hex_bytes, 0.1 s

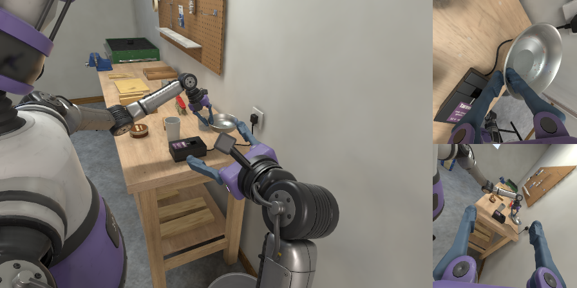R 15 257 411, -46 13 88, 79 -40 47, 100. L -12 533 1053, 46 89 0, 88 -46 -10, 4. Camera 1550, 2 52 85, 100 -4 0

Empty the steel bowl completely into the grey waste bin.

80080080080080080000070285387680C7D2892FFF
